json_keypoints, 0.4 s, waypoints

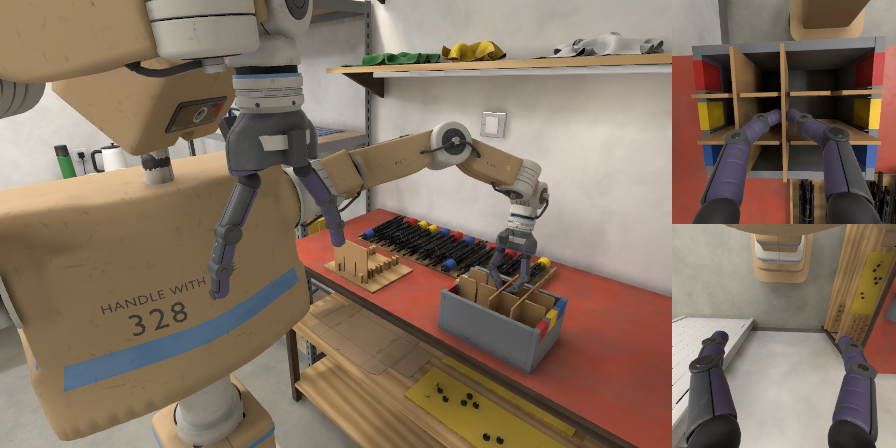R 282 33 1269, 0 0 -100, 0 100 0, 126, tips 0 -74 146, 0 74 147. L 264 665 934, 4 -34 -94, -100 -2 -4, 1, tips 0 9 146, 0 -8 147. Base. Camera 577 -154 1447, -69 61 -39, 67 74 -4
{"right": {"points": [282.6, 33.7, 1388.7, 282.2, -39.6, 1268.9, 282.3, 106.5, 1268.6], "thumb": [0.0, -74.4, 146.1], "index": [0.0, 73.6, 146.7]}, "left": {"points": [258.3, 706.0, 1046.7, 253.1, 664.5, 933.8, 274.1, 664.9, 934.6], "thumb": [0.0, 9.4, 145.6], "index": [0.0, -8.2, 147.0]}, "base": [0.0, 0.0, 0.000]}

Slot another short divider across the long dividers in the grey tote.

{"right": {"points": [282.5, 33.8, 1388.8, 282.2, -39.5, 1269.0, 282.2, 106.6, 1268.7]}, "left": {"points": [256.7, 707.8, 1060.3, 244.9, 666.1, 947.2, 278.1, 666.4, 948.5], "thumb": [0.0, 14.3, 146.2], "index": [0.0, -14.2, 146.0]}}
